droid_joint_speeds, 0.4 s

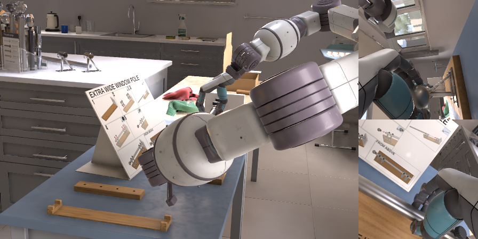R joints 136 57 -124 122 51 -49 70, 683 -208 112, 0 0 -100, 98 20 0, 22, tips 20 37 153, 34 79 154, 9 79 154. L joints 103 75 -108 106 4 57 -7, 588 237 106, 57 -77 -30, 70 64 -32, 54, tips 22 -21 153, 33 -95 155, 9 -95 155. Torso joints 434. Base. Camera 93 1379 533, 40 -88 -26, -91 -42 3

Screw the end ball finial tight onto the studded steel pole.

[0.00, 0.00, 0.00, 0.00, 0.00, 0.00, 0.00, 0.94, 0.003, 0.002, 0.000, 0.000, 0.000, 0.000, 0.000, 0.000, 0.000, 0.09, -0.19, -0.19, -0.26, 0.46, 0.26, 1.61, 0.54, 0.000, 0.000, 0.000, 0.000, 0.000, 0.000, 0.000, 0.000, 0.000, -0.001, 0.000, 0.000, 0.000]
